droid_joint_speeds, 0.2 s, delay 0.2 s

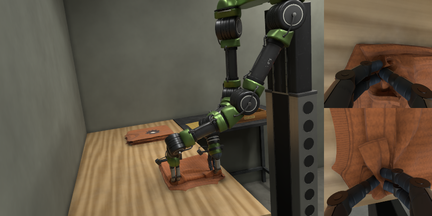R joints -38 -4 89 23 -65 127, 357 25 37, -1 -17 -99, -9 -98 17, 0, tips 0 -5 143, 12 11 146, -12 12 146. L joints -13 25 47 52 -73 80, 562 6 36, -2 -16 -99, -11 -98 17, 0, tips 0 10 144, 12 -1 146, -12 -1 145. Torso joints 772. Base. Camera 928 1213 646, -27 -94 -20, -95 30 -12

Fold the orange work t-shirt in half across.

[0.04, -0.01, 0.00, 0.11, 0.04, -0.07, 1.00, 0.000, -0.144, 0.089, 0.000, 0.116, 0.057, 0.000, 0.111, 0.052, -0.01, -0.02, 0.04, -0.06, 0.00, 0.04, 1.00, 0.000, 0.136, 0.082, 0.000, -0.152, 0.072, 0.000, -0.142, 0.065, 0.000, 0.000, 0.000, 0.00]
